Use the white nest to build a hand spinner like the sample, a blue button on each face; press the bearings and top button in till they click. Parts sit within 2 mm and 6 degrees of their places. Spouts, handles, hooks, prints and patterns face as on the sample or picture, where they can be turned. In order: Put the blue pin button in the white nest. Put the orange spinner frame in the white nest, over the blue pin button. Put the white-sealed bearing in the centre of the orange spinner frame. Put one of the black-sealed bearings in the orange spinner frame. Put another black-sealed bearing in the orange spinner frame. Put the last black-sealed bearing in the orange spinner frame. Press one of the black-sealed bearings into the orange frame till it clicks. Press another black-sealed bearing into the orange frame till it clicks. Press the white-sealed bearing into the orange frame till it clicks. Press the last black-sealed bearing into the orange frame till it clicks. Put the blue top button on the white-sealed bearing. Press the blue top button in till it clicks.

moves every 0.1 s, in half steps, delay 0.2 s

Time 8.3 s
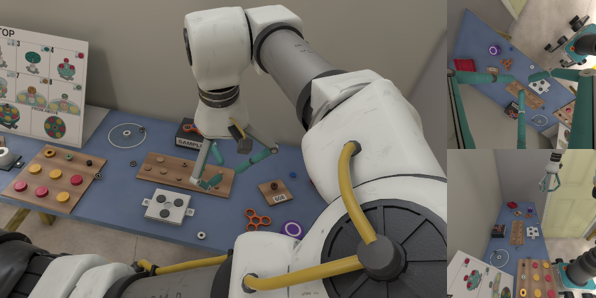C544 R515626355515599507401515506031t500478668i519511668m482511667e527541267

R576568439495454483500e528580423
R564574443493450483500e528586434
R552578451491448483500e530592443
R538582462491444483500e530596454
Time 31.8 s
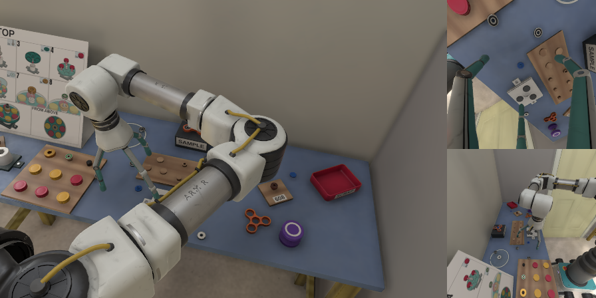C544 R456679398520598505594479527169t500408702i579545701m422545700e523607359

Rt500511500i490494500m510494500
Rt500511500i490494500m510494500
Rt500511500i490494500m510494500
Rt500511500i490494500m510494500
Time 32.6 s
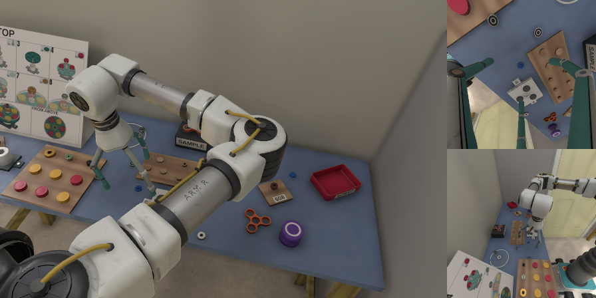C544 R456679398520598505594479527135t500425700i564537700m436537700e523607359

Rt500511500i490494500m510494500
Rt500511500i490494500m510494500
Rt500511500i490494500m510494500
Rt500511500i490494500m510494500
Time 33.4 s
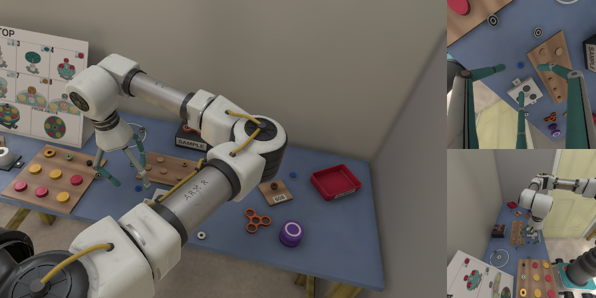C544 R456679398520598505594479527072t500456699i536521696m464520696e523607359

Rt500511480i491495483m508495485
Rt500511490i492496493m508496494
Rt500502497i498499498m503499498
Rt500508496i491495496m510495496
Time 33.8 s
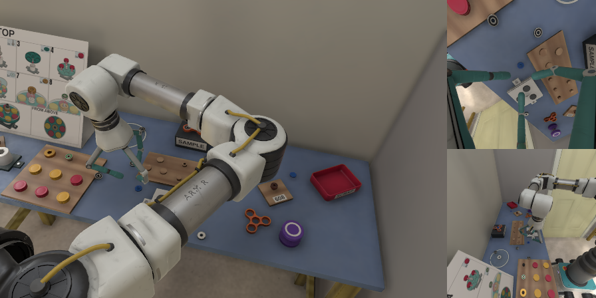C544 R456678398520598505594479527044t500471670i524514669m476514668e523607359

Rt500501500i499499500m501499500
Rt500508497i492496497m507496497
Rt500499502i502501502m497502502
hold
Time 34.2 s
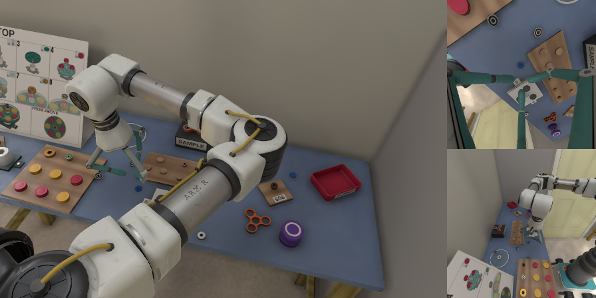C544 R456679398520598505594479527026t500479665i516510665m484509665e523607359

Rm496502503
hold
hold
R498496498502504502500
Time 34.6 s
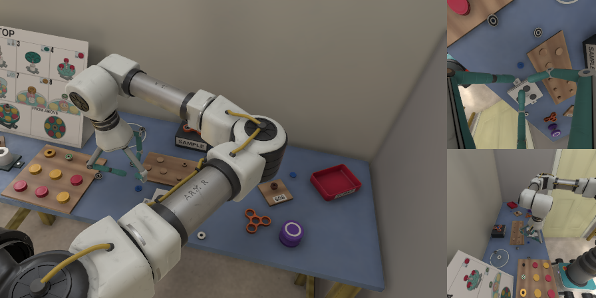C544 R456679398520598505594479527030t500478667i518510667m481511668e523607359

R498496500502512502500
R498500500503524506500
R500506502505536507500e512506490
R501514504506544509500
R501518504506546511500
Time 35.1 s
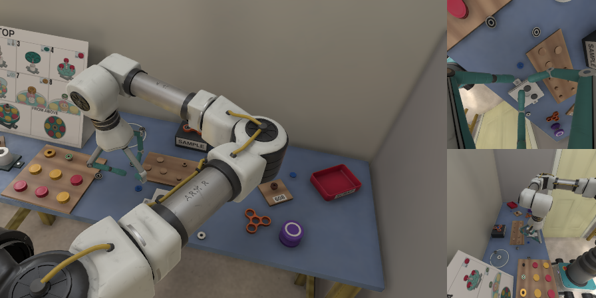C544 R456678398519598505596480521030t500478667i518510667m481511668e523608359

R501522504504548511500
R501524506504548511500
R501524506504548509500
R501524504504548509500
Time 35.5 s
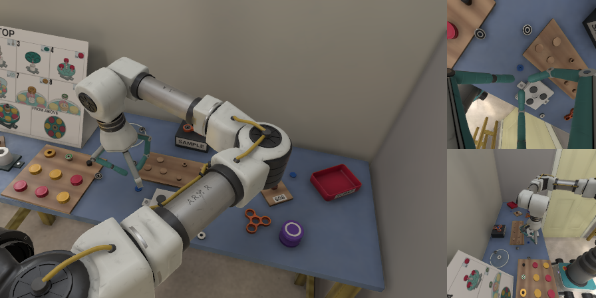C544 R456682399514599504599486494030t500478667i518510667m481511668e525610357

R501524504504548509500
R501524504502548510500
R501524504502548510500
R501522504500548508500
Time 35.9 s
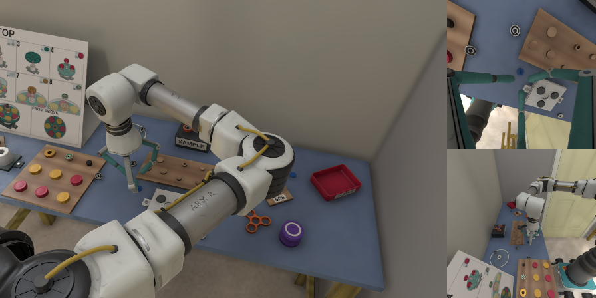C544 R456686400509600503594492466030t500478667i518510667m481511668e527614355

R500520502500548508500
R498516500500548508500
R498510500500542508500
R498506498499534506500
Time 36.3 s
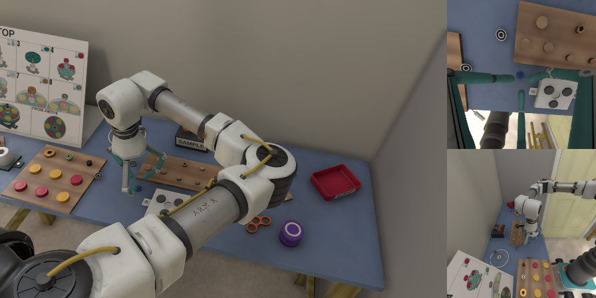C544 R457690400504600501581497441030t500478667i518511667m481511668e529618353

R500502500501522504500
R498500498
hold
hold
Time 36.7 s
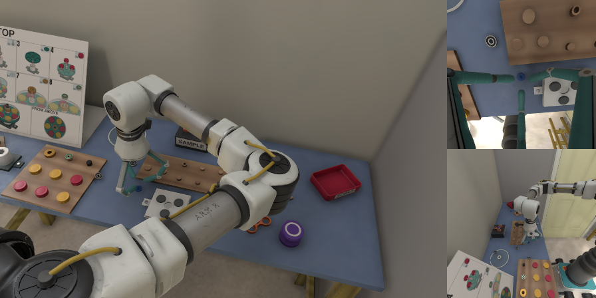C544 R457692401500600500566500425030t500478667i518510667m481511668e530620351

hold
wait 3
R498516498
R498532498
R498538498
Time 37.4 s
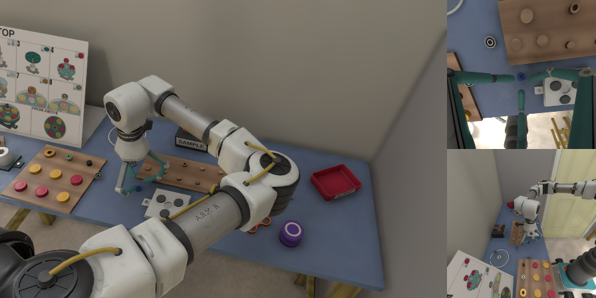C544 R456692401500600500565500424030t500478667i518511667m481511668e530621351

R498528498
R498518498
R498510498
hold
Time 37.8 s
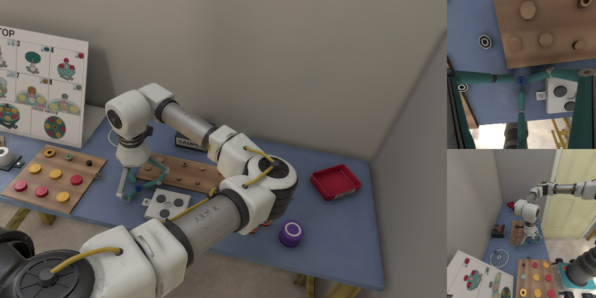C544 R456698401500600500565500424030t500478667i518510667m481511668e530623350

hold
hold
R500500498
hold
Rt500500501
hold
R498500500
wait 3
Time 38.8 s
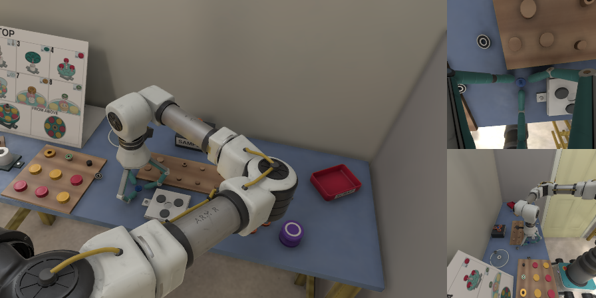C544 R456699401500600500565500424030t500479667i518511667m481511668e530624350

Rt500505501i496498501m505497500
R500500498t500505501
Rt500505500i496498500
Rt500505500i495497500m505497500
Rt500505500
Rt500505500i496497500m504497500
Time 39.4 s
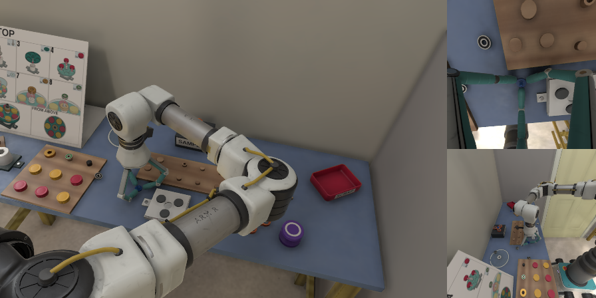C544 R456699401500600500565501424020t500484668i514508668m486508668e530624350

Rt500502499i497498498m503498498
R498500498t500503497i495497496m506497496
Rm505497497
Rt500503498i495497497m506497497
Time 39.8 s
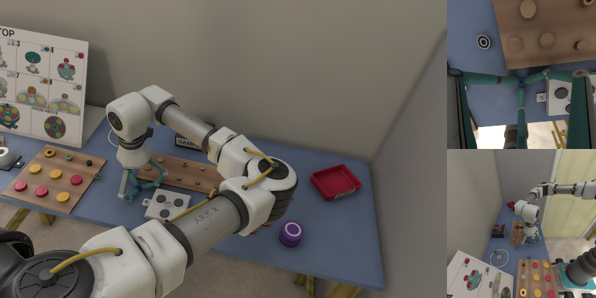C544 R457699401500600500565500424014t500487668i512507668m488507668e530624350

R498496498500502500500t500504498i494496497m506496497
R499490496502506500500
R509480492506514499500t500506498i492495496m507495496
R521468484512524500500t500506497i492495495m508495495
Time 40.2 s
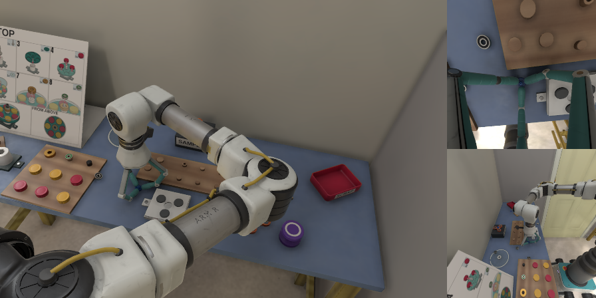C544 R456699400500600500565500424013t500487666i512507667m489506667e530624350

R541460472514532499500
R562456460516536501500t500508495i490494494m510495494e563472423
R578462451513538502500
R584470447502538502500t500509495i489493494m511494494
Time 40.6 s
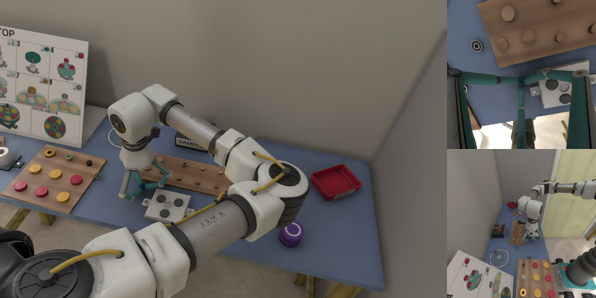C544 R461694398500600507553505416013t500487667i511507667m489506667e534622346

R578486451493540503500t500510495i488493493m512493493
R564502461486540503500
R543512471484536503500t500511494i487492492m513492492
R524514485486530501500t500511493i486491491m514492491
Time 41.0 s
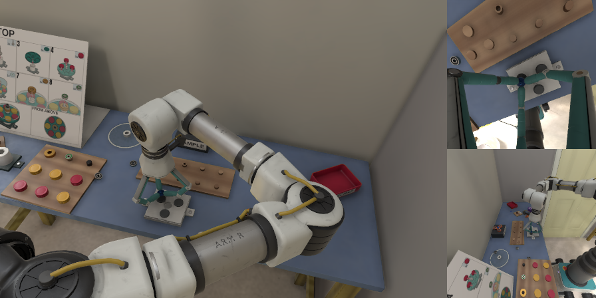C544 R476690389500600507530507405013t500487666i511507667m489506667e545618329

R509510494488522500500
Rt500513492i485490490m516491490
hold
Ri484490489m516490489
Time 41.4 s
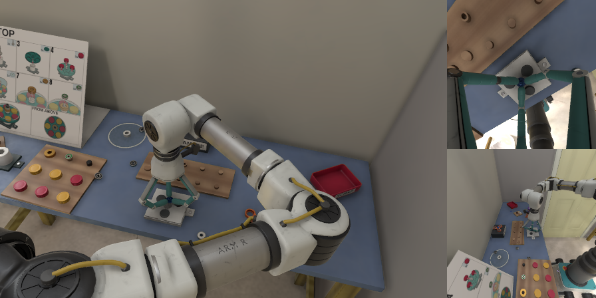C544 R480692387500600500516500401013t500487666i511507667m489507667e546619327

hold
hold
hold
hold
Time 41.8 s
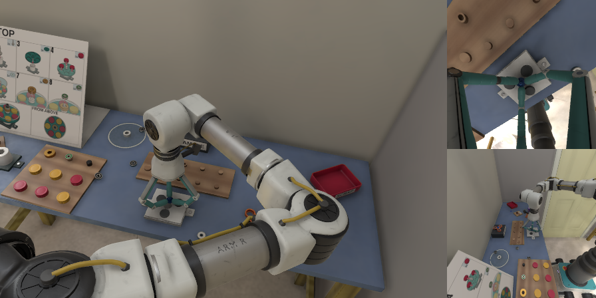C544 R480692387500600499515499401013t500487666i511507667m489507667e545619328

hold
R495498495500514500500
R495498493500530500500
R492504491500540500500
R494510491500542500500
R495514493500530500500
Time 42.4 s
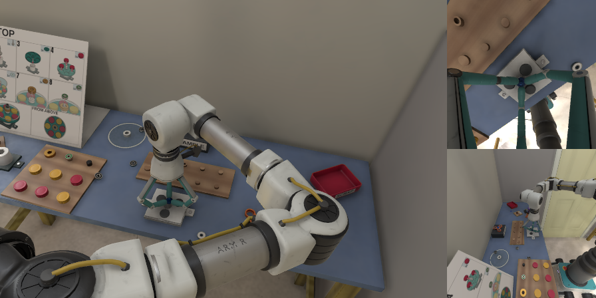C544 R479692386500600499505499400013t500487666i511507667m489507667e545620328

R497512494
R497510496
R498506498
hold
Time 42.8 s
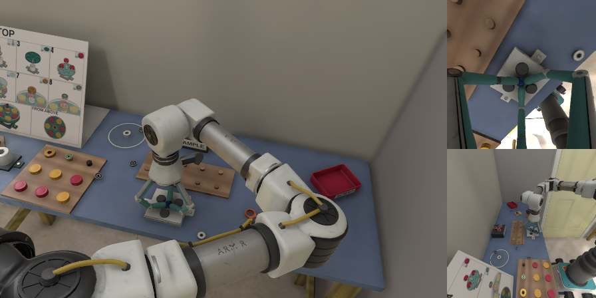C544 R479695385500600499489499401013t500487666i511507667m489506667e546621327

hold
hold
Rt500507496i492494495m509495495
Rt500500501i499500500m501500500
Rt500499500i501500500m499500500
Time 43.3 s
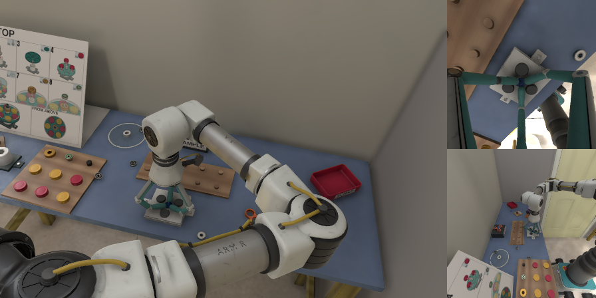C544 R479696385500600499489499401013t500487666i511507667m489506667e545622327

Rt500498500i502501500m498501500
Rt500497500m498501500
Rt500494500i505503500m494503500
Rt500494501i506503500m494504500
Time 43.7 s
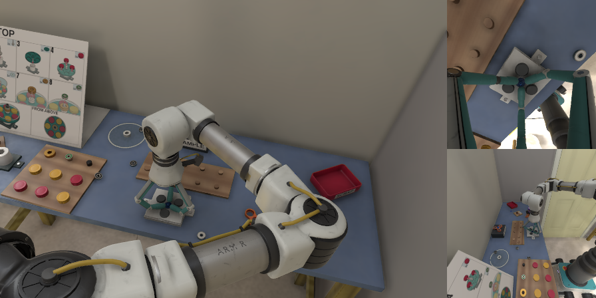C544 R479696385500600499489499401016t500486666i512507667m487507667e545622327

Rt500495501
hold
Rt500498501
Rt500498501
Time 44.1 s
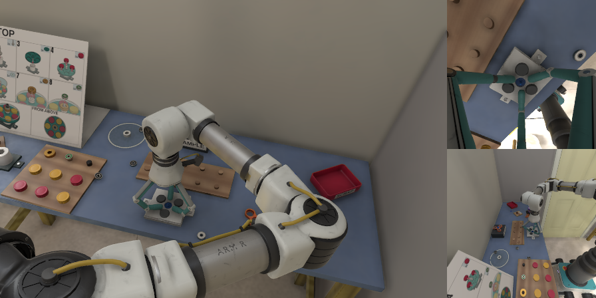C544 R479696385500600499489499401030t500479667i519511667m481511667e545622327

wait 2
R498494498504502497500t500493501i504502500m496502500
R502486498509504494500
R515474493520508490500t500494500
R532466488532512486500t500500499
R557462479540514484500e538466409
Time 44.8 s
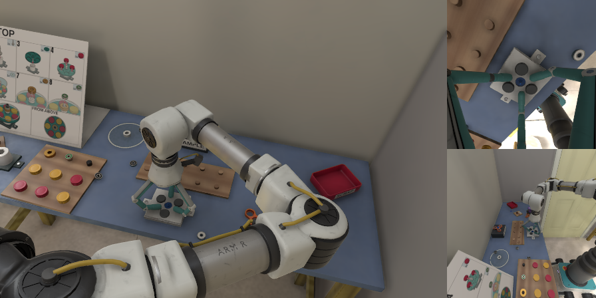C544 R479695385502600502488503401040t500473668i522512667m478513668e546621327

R577462475544516484500t500502500
R594466472544516484500
R600472471542516484500
R604478470536516487500
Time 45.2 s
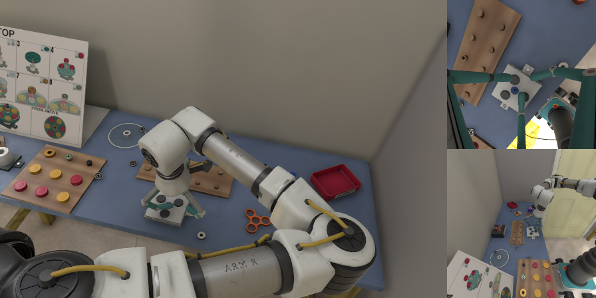C544 R490689384512596525481526406040t500473667i523513667m477513668e551616314

R605482472529516490500
R607486474515516495500
R607490476506516497500
R608498478498516498500
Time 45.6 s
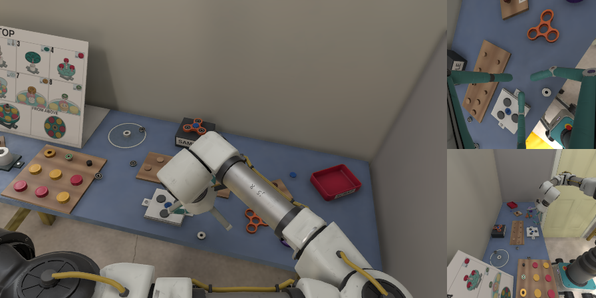C544 R509685380521588542475546415040t500474668i523513667m477513668e555612290

R603506483494516501500
R589512487492518501500
R570518493492518501500
R545518500492516501500
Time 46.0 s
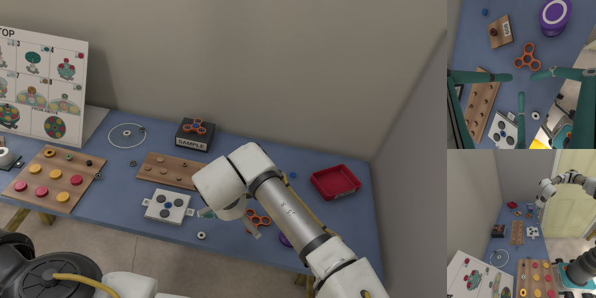C544 R530685376525589538465545418040t500474668i523513667m477513668e555609272

R525516501494512501500
hold
hold
hold
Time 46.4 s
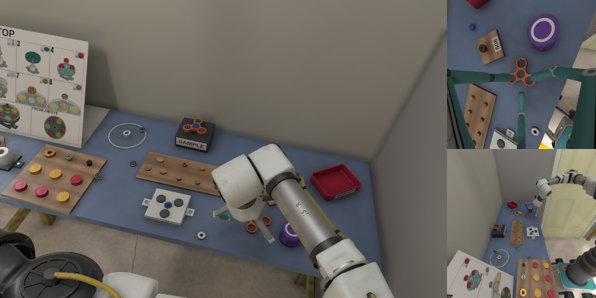C544 R536688376527591533459542419040t500474668i523513667m477513668e555609273

hold
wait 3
R503512507488500510500
R511524514475500521500
R516532519465502529500
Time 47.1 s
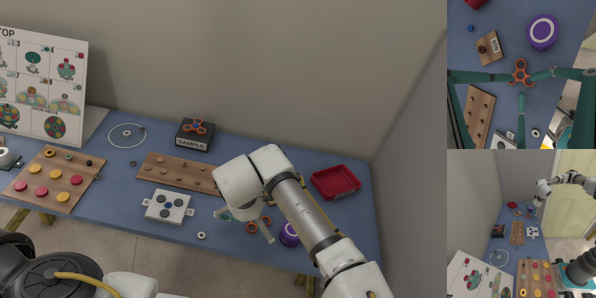C544 R536689376527591532459541419040t500474668i523513667m477513668e555610273

R514530520463500531500e503516569
R509524513463500531500e501512569
R503518507465500529500
R498512502475500521500
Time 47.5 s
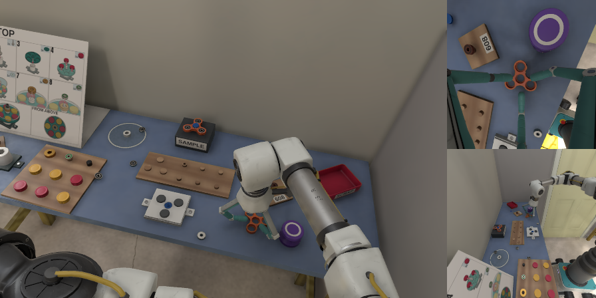C544 R538695378512598513453517413040t500474668i523513667m477513668e555612285

R498508500
hold
hold
hold
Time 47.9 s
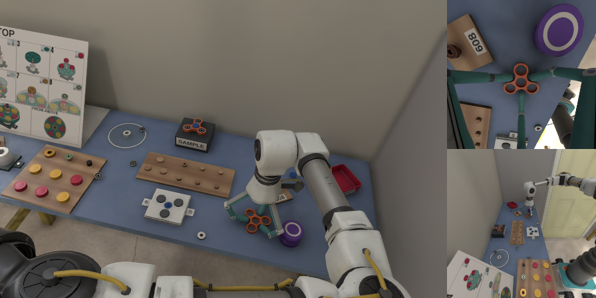C544 R538697378500600500452500412040t500474668i523513667m477513668e555614291

Rt500503500i498499500m502499500
Rt500505500i496498500m504498500
Rt500505500i496498500
Rt500505500i496498500m504498500
